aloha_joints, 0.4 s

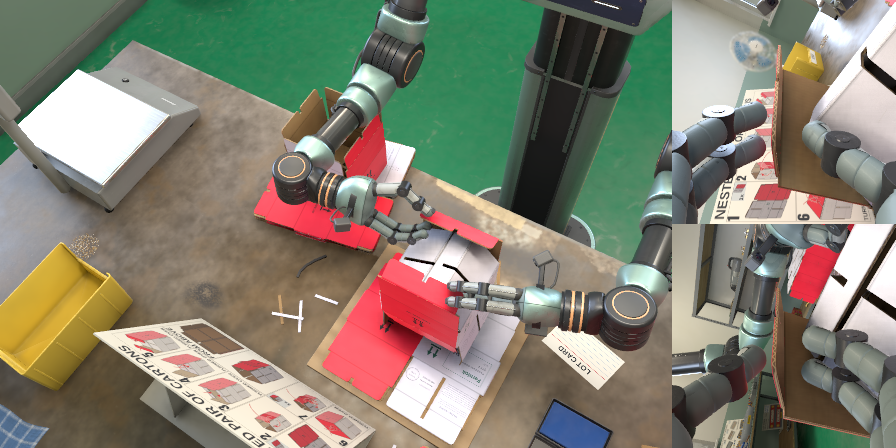R joints 20 6 73 92 -103 70, 483 -51 273, -19 98 -7, 37 1 -93, 22, tips 0 -20 145, 12 19 146, -12 19 146. L joints 15 6 82 87 -73 -60, 573 61 272, 32 -94 -12, -38 -1 -93, 22, tips 0 20 145, 12 -19 146, -12 -19 146. Torso joints 893. Base. Camera 943 203 1151, -37 -36 -85, -55 83 -12
[0.254, 0.112, 1.439, 1.518, -1.281, -1.040, 0.17, 0.000, 0.020, 0.145, 0.012, -0.019, 0.146, -0.012, -0.019, 0.146, 0.352, 0.097, 1.270, 1.606, -1.795, 1.229, 0.17, 0.000, -0.020, 0.145, 0.012, 0.019, 0.146, -0.012, 0.019, 0.146, 0.893, 0.000, 0.000, 0.000]

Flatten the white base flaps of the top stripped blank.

[0.245, 0.117, 1.452, 1.520, -1.272, -1.034, 0.19, 0.000, 0.021, 0.145, 0.012, -0.020, 0.146, -0.012, -0.021, 0.146, 0.352, 0.101, 1.269, 1.610, -1.796, 1.228, 0.19, 0.000, -0.021, 0.146, 0.012, 0.020, 0.147, -0.012, 0.020, 0.146, 0.893, 0.000, 0.000, 0.000]
